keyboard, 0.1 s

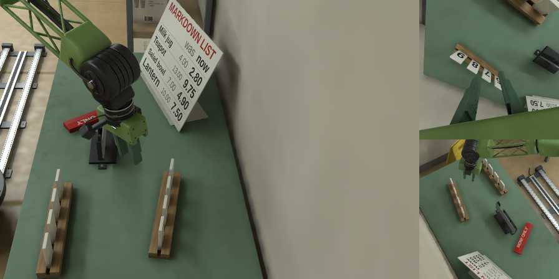R -118 730 764, 14 99 4, -76 8 64, 37. Base. Camera 937, 6 65 76, 100 -9 0

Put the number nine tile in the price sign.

> d7 f5 s7 k3 q3 j1
